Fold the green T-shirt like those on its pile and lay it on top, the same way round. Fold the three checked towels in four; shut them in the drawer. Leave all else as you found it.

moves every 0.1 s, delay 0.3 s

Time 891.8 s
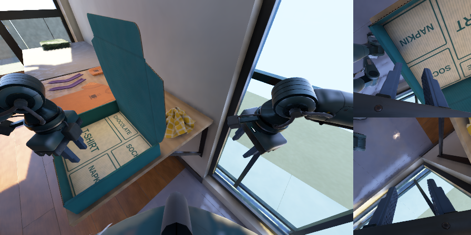C542 R548590315493598520472479594050e620540274 L425590310500600505502495600034e366549261 E500541

B500500501
B502499504
R500501501 B503498505
B504497506
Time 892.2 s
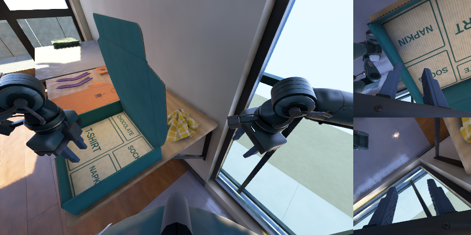C542 R548590315494598520471479594050e620540272 L425590310500600505502495600034e366549262 E500541

B505496507
B505495508
B506495509
B506495509
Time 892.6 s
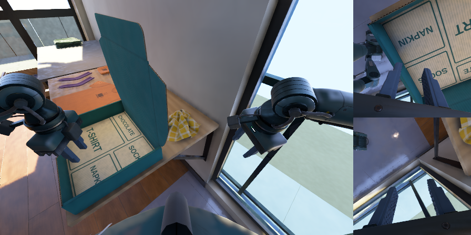C542 R548590315494598520471479594050e620540273 L425590310500600505502495600034e366549262 E500541

B507495510
B507494511
B508494512
B508494512
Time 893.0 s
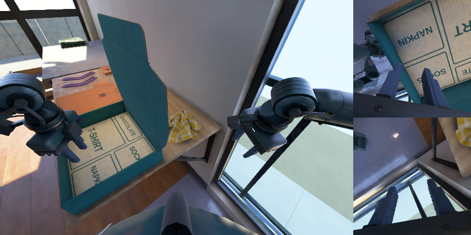C542 R548590315494598520471479594050e620540272 L425590310500600505502495600034e366549262 E500541

B508493513
B508493513
B508493513
B509493513
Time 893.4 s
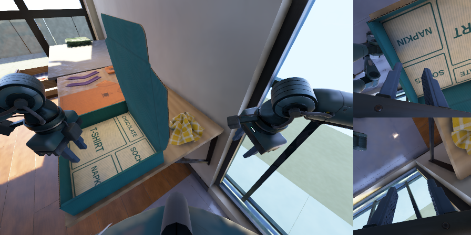C542 R548590315494598520471479594050e620540272 L425590310500600505502495600034e366549262 E500541

B509493513
B509493513
B508493513
B508493513
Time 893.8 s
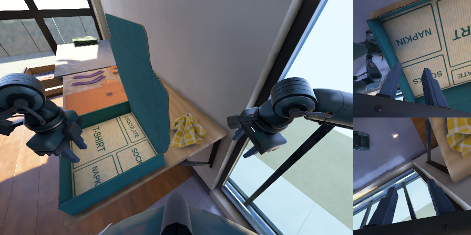C542 R548590315494598520471479594050e620540273 L425590310500600505502495600034e366549262 E500541

B508493513
B508494512
B507494512
B507494511
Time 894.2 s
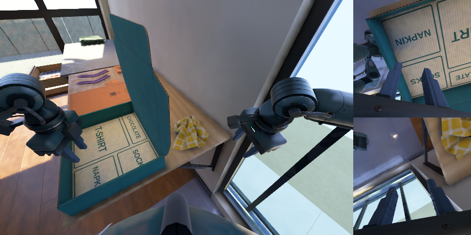C542 R548590315494598520471479594050e620540272 L425590310500600505502495600034e366549262 E500541

B506495510
B506495509
B505496508
B505496507
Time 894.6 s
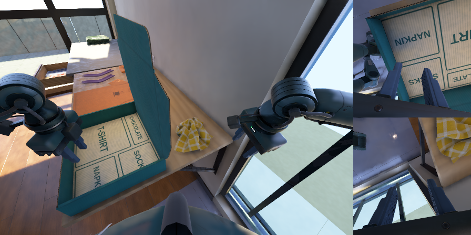C542 R548590315494598520471479594050e620540273 L425590310500600505502495600034e366549262 E500541

B504497506
B504497506
B503498505
B502498503
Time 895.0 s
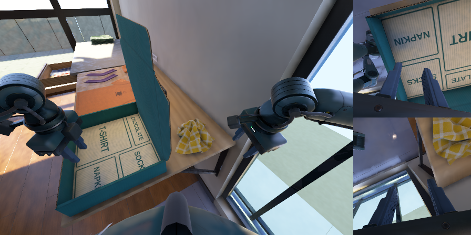C542 R548590315494598520471479594050e620540272 L425590310500600505502495600034e366549262 E500541

B501499502
hold
hold
hold
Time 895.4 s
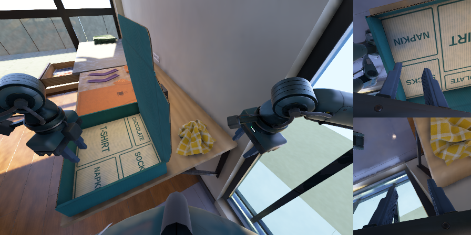C542 R548590315494598520471479594050e620540272 L425590310500600505502495600034e366549262 E500541

hold
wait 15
R499501503500503501500
R498501505499508501497
R497502509498512502500
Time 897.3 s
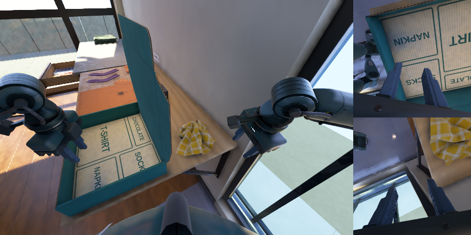C542 R548590315494598520471479594050e620540272 L425590310500600505502495600034e366549262 E500541

R496503511498515502500
R496504513498517503500
R496505513497517503500
R497505513497517503496
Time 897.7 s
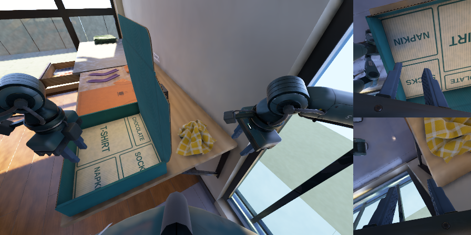C542 R547591318495598519487481597050e618540275 L425590310500600505502495600034e366549262 E500541

R497506512498517503500
R497506513498517503500
R497506513498517503500
R497506513498517503500
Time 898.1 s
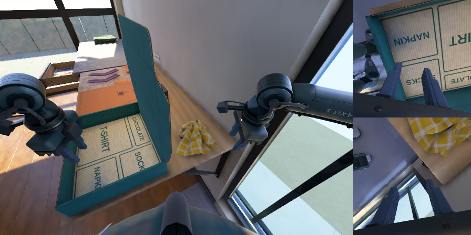C542 R546592323495599516510484598046e616541278 L425590310500600505502495600034e366549262 E500541

R498507513498517502497
R498507513498517502500
R498508513498517503500
R498508514498517503500e495501506
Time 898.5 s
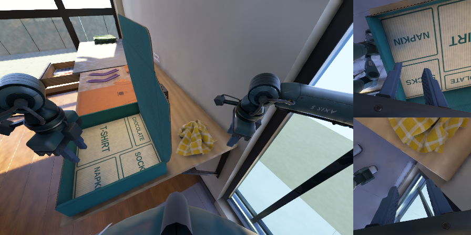C542 R545595329495599515534488593042e614543282 L425590310500600505502495600034e366549262 E500541

R499508514498517502500
R499508514499517502500
R499509514499517501497
R500510514499517501500
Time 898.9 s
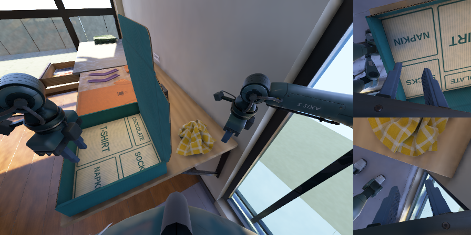C542 R544598334494599513557493582043e611544285 L425589310500600505502495600034e366549262 E500541

R500511514499517501500
R501512514500517501500
R501512514500517501500
R501512515499518501500
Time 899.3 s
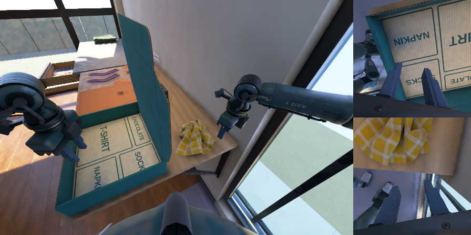C542 R544602340496599512576495565040e608546288 L425589310500600505502495600034e366549262 E500541

R501513515499518501500
R502514515499517501500
R503514515500517501497
R503515515500517501500
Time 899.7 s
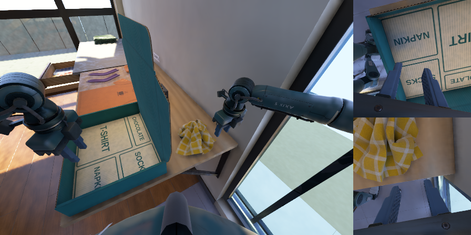C542 R544608347498599512591497541040e604549292 L425589310500600505502495600034e366549262 E500541

R502515515499517501500
R502514514499516501500
R502512512500514500500
R502510509500510500500
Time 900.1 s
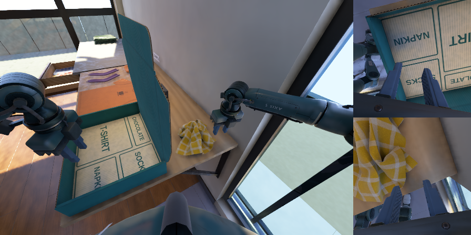C542 R545613353499599511598499520037e601551293 L425589310500600505502495600034e366549262 E500541

R502506506500507500500
R501503503
hold
hold
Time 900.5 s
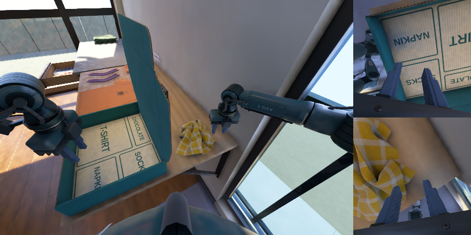C542 R546618357500599510600500502037e597554296 L425589310500600505502495600034e366549262 E500541

hold
R502502501
R503505501500500500497
R504508502
R505510503
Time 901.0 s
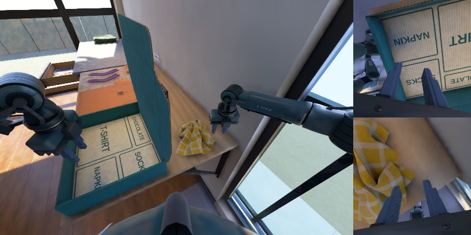C542 R547619358500599511600500500037e597554296 L425589310500600505502495600034e366549262 E500541

R505511503500500501500
R504511502
R503511501
R501512501
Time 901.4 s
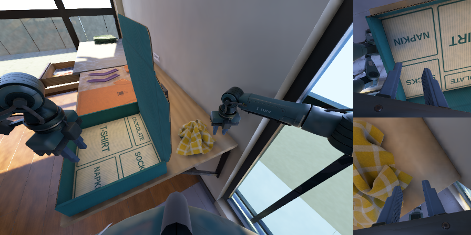C542 R548622359500599510600500500034e597556296 L425589310500600505502495600034e366549262 E500541

R500512501
R500512500
R500512500
R499512500
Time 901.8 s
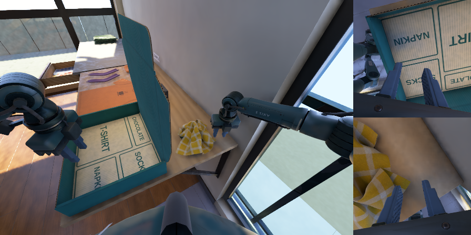C542 R549627359500599510600500500034e596558295 L425589310500600505502495600034e366549262 E500541

R497510500
R496508500
R496506500
R497504500
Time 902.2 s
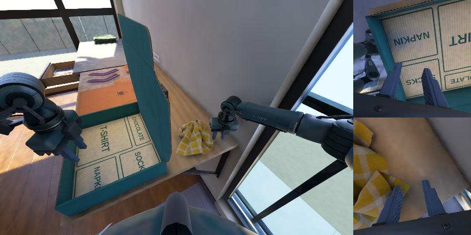C542 R549633359500599510600500500034e595561296 L425589310500600505502495600034e366549262 E500541

R498502500
hold
hold
hold
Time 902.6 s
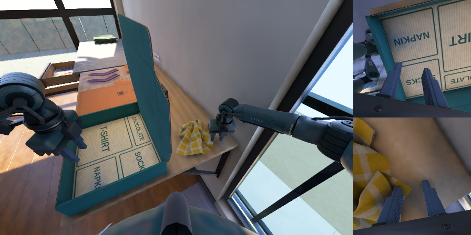C542 R547634359500599511600500500033e594561296 L425589310500600505502495600034e366549262 E500541

R500501500
R500503500
R500504500
R500505500
hold
R500504500
hold
R500504500500500499495
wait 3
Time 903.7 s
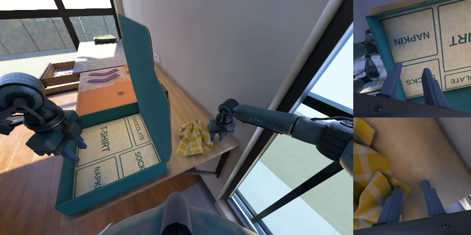C542 R547635360499599511600501500033e594562296 L425589310500600505502495600034e366549262 E500541

R501503500500500500496
hold
R502504500500500499495
hold
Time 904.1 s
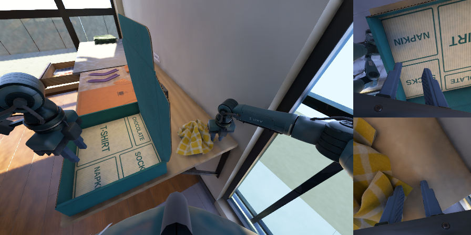C542 R547635360499599511600501500028e593562296 L425589310500600505502495600034e366549262 E500541

R502504499499501499496
hold
R502504500500500500496
hold
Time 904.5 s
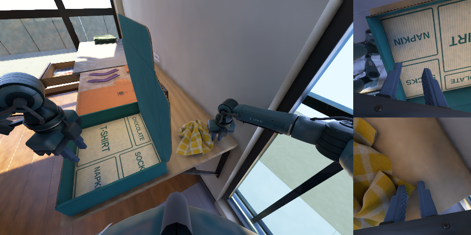C542 R547635360499599511600501500020e594562296 L425589310500600505502495600034e366549262 E500541

R502504499500500499497
hold
R501504499499500499497
hold
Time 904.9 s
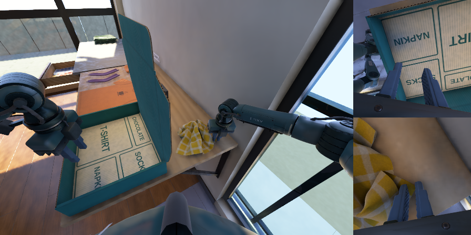C542 R547635360499599511600501500009e594562296 L425589310500600505502495600034e366549262 E500541

R501504500500500500507
hold
hold
hold
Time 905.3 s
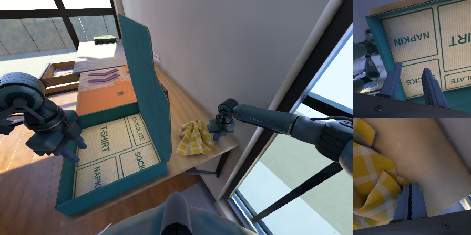C542 R547635360499599510600501500002e593562296 L425589310500600505502495600034e366549262 E500541

R500504499500500500497
hold
hold
R500504499499500499506
hold
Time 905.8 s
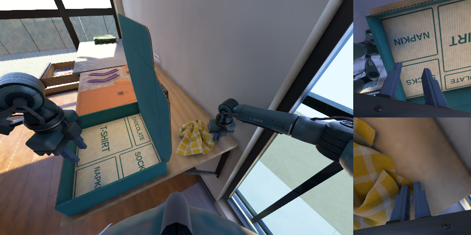C542 R547635360499599511600501500008e594562296 L425589310500600505502495600034e366549262 E500541

R500504499500500500495
hold
hold
hold
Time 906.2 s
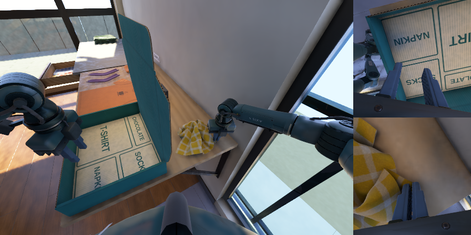C542 R547635360500599511600500500004e593562296 L425589310500600505502495600034e366549262 E500541

hold
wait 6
R501495499499500500510
R501487498
R499477498500500499500
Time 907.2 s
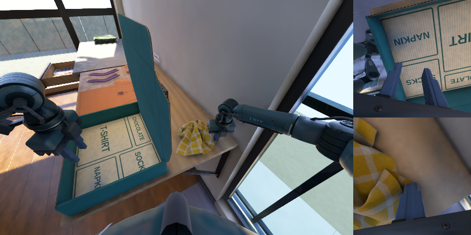C542 R547635360499599511600501500000e594562296 L425589310500600505502495600034e366549262 E500541

R498471497500501499506
R496470498500506501500
R494474499500511503505
R490477501501514504500
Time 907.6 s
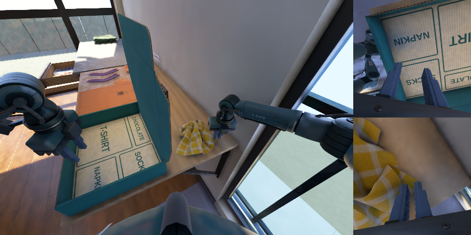C542 R547626359500599510600500499016e595558296 L425589310500600505502495600034e366549262 E500541

R487478502501515505506
R485478503501515505500
R484480504501515504505
R482482504502515504500
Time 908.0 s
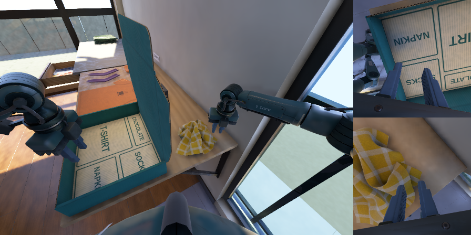C542 R543616359497599512598505481027e596555296 L425589310500600505502495600034e366549262 E500541

R481485504502515504505
R481488505501515505500
R481491506501515505500
R482495505501515505500
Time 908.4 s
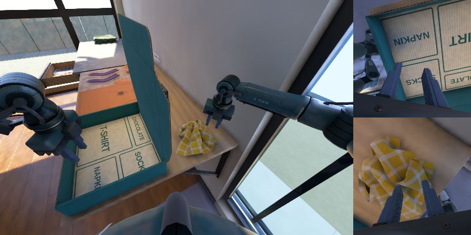C542 R537609360494599515592511463036e594553298 L425589310500600505502495600034e366549262 E500541

R481498505501515506500
R480500505500515507500
R478500506500514507503
R478500506500514507500
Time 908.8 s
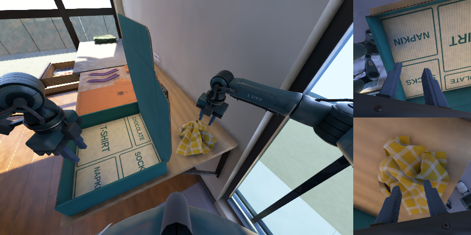C542 R528605363490598518579519441037e589553301 L425589310500600505502495600034e366549262 E500541

R477500507500514507500
R477500508501514507500
R476500508501514507500
R478501507500512507500
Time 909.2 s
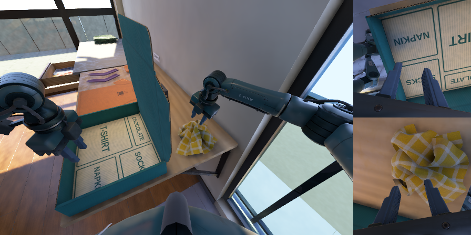C542 R520606365485597521565525428040e585555302 L425589310500600505502495600034e366549262 E500541

R480501507500511506500
R485500505500508505500
R489499503501506503500
R495500502
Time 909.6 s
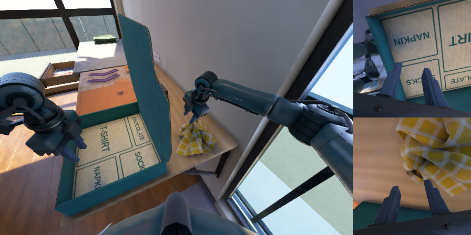C542 R510606368480595524547531418040e579557305 L425589310500600505502495600034e366549262 E500541

hold
hold
R500500500
hold
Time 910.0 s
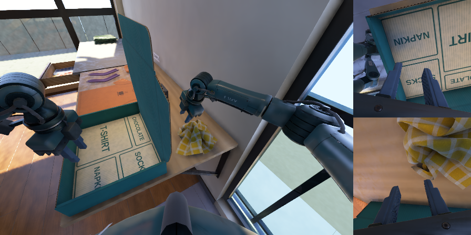C542 R507606370478594527540534415040e576558305 L425589310500600505502495600034e366549262 E500541

R501499500500496499500
R502499500501492498500
R504498500501487496500
R505498499502484495497
R505498499502482495500
R505498499502481494500
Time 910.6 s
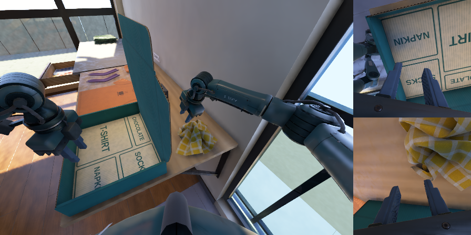C542 R507606370478594526545533417040e576557305 L425589310500600505502495600034e366549262 E500541

R505498500502481494500
R504499500503482494500
R505499500503482494500
R505498500502482494500
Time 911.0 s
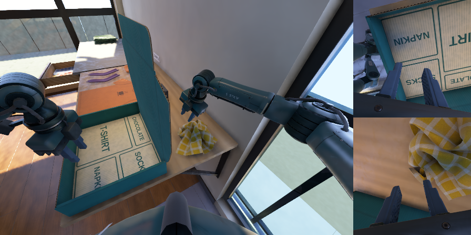C542 R509604369480595523570530435037e577555306 L425589310500600505502495600034e366549262 E500541

R505498500502482494500
R504499500502481494500
R504499500502481494500
R504499500502482495497
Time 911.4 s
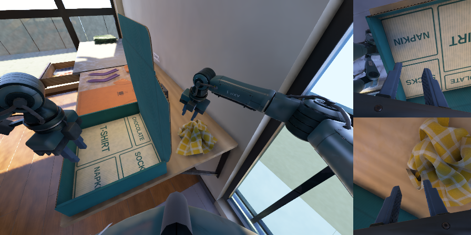C542 R511604369482596521587525457037e577553306 L425589310500600505502495600034e366549262 E500541

R503499500502482495500
R503499500502482494500
R502499500503481494500
R503500500503481494500
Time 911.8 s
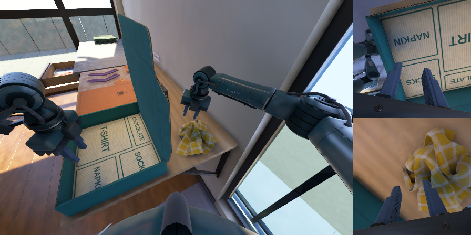C542 R513603369484597519597519483034e576552306 L425589310500600505502495600034e366549262 E500541

R503500500502482494500
R502500501502482494500
R501500501502482495500
R501500500502482495500
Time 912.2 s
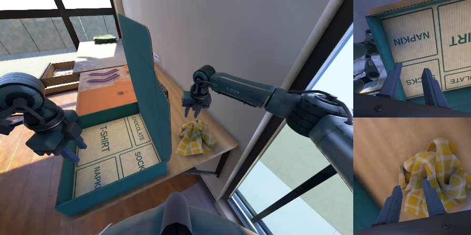C542 R514603369488597519599510510034e576551307 L425589310500600505502495600034e366549262 E500541

R501500500502481495500
R501500500502481496497
R501501501501481497500
R501501501501481497500
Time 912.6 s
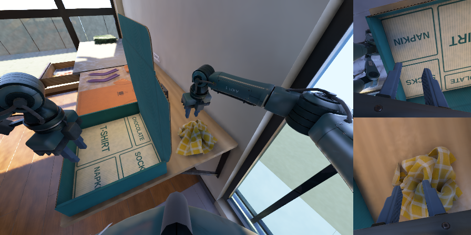C542 R515603369491598519593502536034e575550307 L425589310500600505502495600034e366549262 E500541

R500501501501481496500
R500501500501481496500
R500501500501481497500
R500501501501481497500
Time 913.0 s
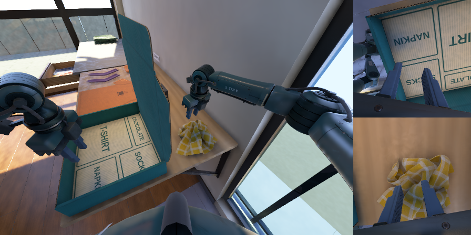C542 R515603370490598518581497558031e575549307 L425589310500600505502495600034e366549262 E500541

R500501502501481496500
R499502501501481496500
R499502501501481497500
R500502501501481497500
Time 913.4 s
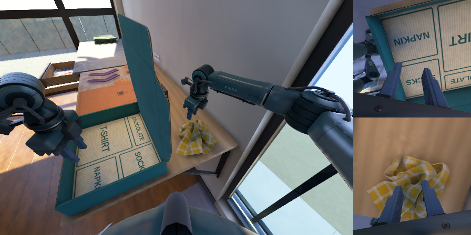C542 R515604370491598516559492580031e574549308 L425589310500600505502495600034e366549262 E500541

R500502501501481497500
R500502502502481497500
R500502502502481496500
R500502502501481496500
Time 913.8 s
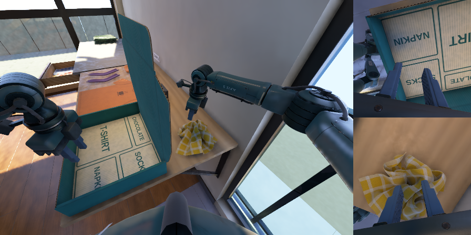C542 R515605370491598515534489593031e573549308 L425589310500600505502495600034e366549262 E500541

R499502501501481497500
R499502501501481497497
R499503502501481496500
R499503502501481496500
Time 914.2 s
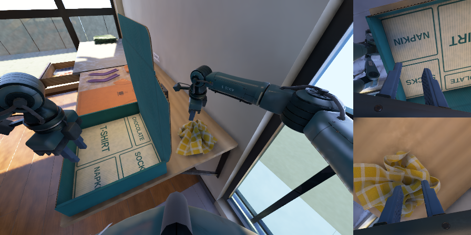C542 R515605371492599515509486599031e572549308 L425589310500600505502495600034e366549262 E500541

R499503501501481497500
R500502501501481497500
R499503502501481497500
R498503502501481497500
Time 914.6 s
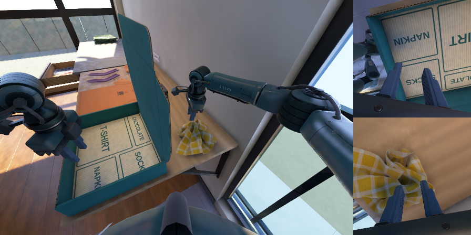C542 R514607372493599514477485596028e570549309 L425589310500600505502495600034e366549262 E500541

R498504501501481497500
R498504501501481497500
R497504501501481497500
R496504501501481497500
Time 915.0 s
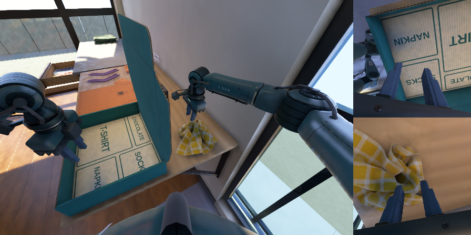C542 R514608372494599513451485586028e568549309 L425589310500600505502495600034e366549262 E500541

R496504500501481497500
R496505500500480497500
R495505500500480497500
R495506501501481498500
